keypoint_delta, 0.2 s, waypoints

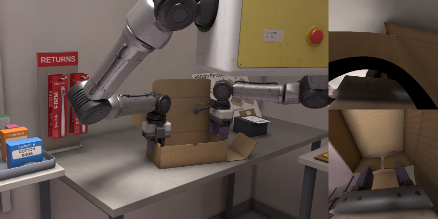R 229 408 1357, 0 100 1, -35 -1 94, 55. L -15 447 1261, 0 100 0, 94 0 35, 24. Base. Camera 496, 1 23 97, 100 -4 0

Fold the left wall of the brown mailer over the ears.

R501510499501500504503500495 L493510497492501495510501502 B500500500
